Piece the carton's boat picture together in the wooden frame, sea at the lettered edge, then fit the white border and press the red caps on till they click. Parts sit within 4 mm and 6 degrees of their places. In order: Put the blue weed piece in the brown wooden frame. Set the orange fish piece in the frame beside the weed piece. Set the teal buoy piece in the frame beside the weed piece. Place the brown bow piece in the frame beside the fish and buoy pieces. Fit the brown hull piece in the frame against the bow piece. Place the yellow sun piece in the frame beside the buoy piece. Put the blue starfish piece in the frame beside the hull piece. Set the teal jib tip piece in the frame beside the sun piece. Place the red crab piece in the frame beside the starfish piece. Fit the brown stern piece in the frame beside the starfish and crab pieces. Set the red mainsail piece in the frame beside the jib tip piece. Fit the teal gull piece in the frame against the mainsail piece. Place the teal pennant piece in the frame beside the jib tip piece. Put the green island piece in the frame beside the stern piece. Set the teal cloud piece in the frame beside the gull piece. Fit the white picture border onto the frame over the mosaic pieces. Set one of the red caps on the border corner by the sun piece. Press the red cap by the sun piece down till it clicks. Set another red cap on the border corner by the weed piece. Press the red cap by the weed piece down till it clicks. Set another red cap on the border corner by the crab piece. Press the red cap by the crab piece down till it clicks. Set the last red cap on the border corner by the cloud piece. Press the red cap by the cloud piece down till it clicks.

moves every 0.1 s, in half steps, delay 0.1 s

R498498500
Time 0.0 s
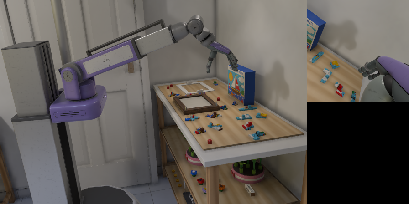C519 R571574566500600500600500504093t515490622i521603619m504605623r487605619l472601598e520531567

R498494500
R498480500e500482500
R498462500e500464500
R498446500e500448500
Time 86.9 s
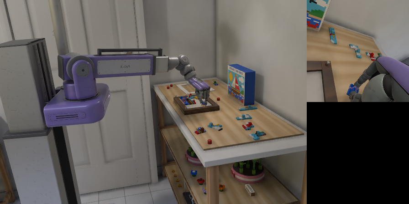C519 R553623610500600501574500433000t515539622i516562622m507534580r492530572l483531564e509570613

R445498573500568500500
R445502573500568500500
R447508569500564502500
R450516566500560502500
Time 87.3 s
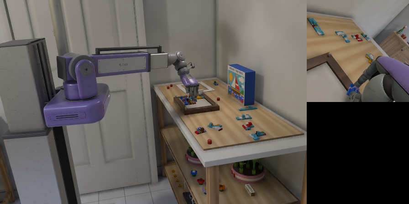C519 R543623625501600500538500407000t515539622i516562622m507534580r492530572l483531564e509570633

R461524551500546502500
R477528528500528502500
R489524511
R496512502502504502500
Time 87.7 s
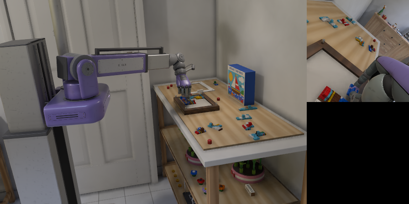C519 R538628632501600499516499401000t515539622i516562622m507534580r492530572l483531564e511575642

hold
hold
R500498498500500500500
Rt501504499m500500499r500500498
R500502498498502502500
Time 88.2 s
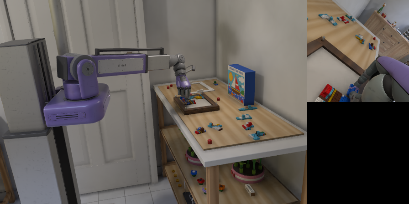C519 R538629632500600500516500401000t515539622i516562622m507534579r492530572l483531564e511575642

R500506498494502503500
R500508498491502505500
R500510498
R500510498
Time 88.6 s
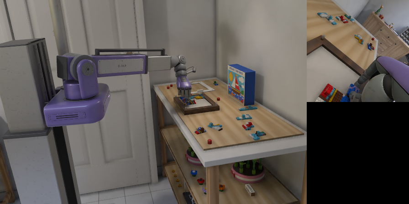C519 R538630632497600496514496401000t516539622i516562622m507534579r492530571l483531563e513577644

R498510498
R496506500
R494504501
R494500503
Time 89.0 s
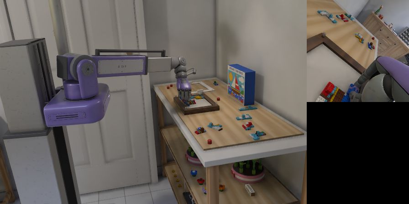C519 R537632632498600496514496401000t516539622i516563622m507534579r492530571l483531563e513578644

hold
hold
hold
Rt500501500i500498500r500500499
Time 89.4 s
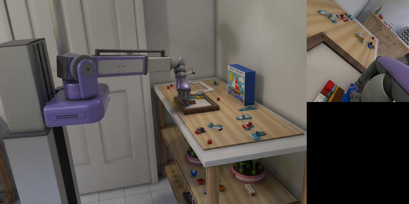C519 R537632633498600496514496401000t516539622i516563622m507534579r492530571l483531563e512578644

Rt501500500i500501500r500499500
Rt500499500r499500500
Rr500500499
Rt500498500i500501500r500500499
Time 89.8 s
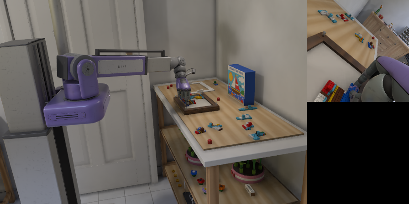C519 R537632633498600496514496401000t516539622i516565622m507534579r492529572l483531564e512578644

Rt500497500
Rt500493500i500505500m500500501r500501500
R498498498t500488500i500507500m500501503r500501503l500500502
Rt499485501l500500504
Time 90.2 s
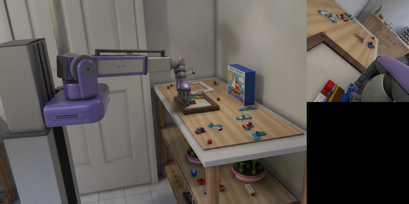C519 R537632633497600496514496401003t516534621i516569622m507534580r492530573l483531564e512578644

Rt499486501m500501503r499501503l500500504
Rt499490500m500501503r499501503l500500503
Ri499499500l500501502
Rm500501503r500500502l500501502
